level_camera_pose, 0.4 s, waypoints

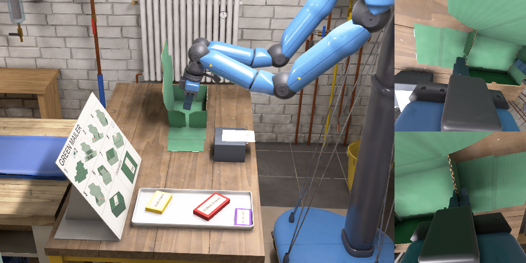R -30 972 1969, -21 98 0, 4 1 100, 7. L -37 892 1710, -19 98 9, 3 -9 100, 0. Base. Camera 1008, 0 51 86, 100 0 0
R492743742479598500504501600007 L491723677481598509503491600000 B500500500

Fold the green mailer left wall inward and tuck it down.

R493743742479598499504502600000 L491720653468587536504463593000
